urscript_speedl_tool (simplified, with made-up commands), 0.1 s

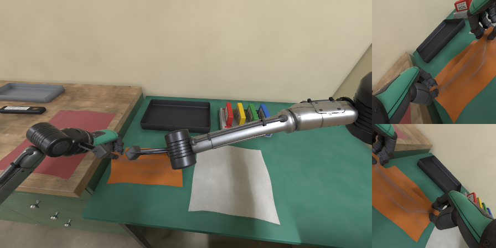R -33 430 294, 1 100 2, -7 -2 100, 0, tips 16 42 122, 22 57 125, 4 57 125, -12 52 122, -28 54 110. L -241 429 312, -1 100 2, -29 2 -96, 0, tips 16 -44 122, 20 -58 125, 4 -56 125, -12 -52 121, -27 -54 109. Base. Head 6 38. Camera 1349, -1 68 74, 100 1 0

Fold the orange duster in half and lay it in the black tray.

right: speedl(in_tool([-0.035, 0.059, -0.162, -0.24, 0.03, -0.03]), a=5)
right: rq_move(255)
right: set_thumb([0.000, 0.000, 0.000])
right: set_index([0.000, 0.000, 0.000])
right: set_middle([0.000, 0.000, 0.000])
right: set_ring([0.000, 0.000, 0.000])
right: set_little([0.000, 0.000, 0.000])
left: speedl(in_tool([0.002, -0.066, -0.163, 0.25, 0.02, -0.04]), a=5)
left: rq_move(255)
left: set_thumb([0.000, 0.000, 0.000])
left: set_index([0.000, 0.000, 0.000])
left: set_middle([0.000, 0.000, 0.000])
left: set_ring([0.000, 0.000, 0.000])
left: set_little([0.000, 0.000, 0.000])
set_base([0.000, 0.000, 0.00])
set_head([0.00, 0.00])
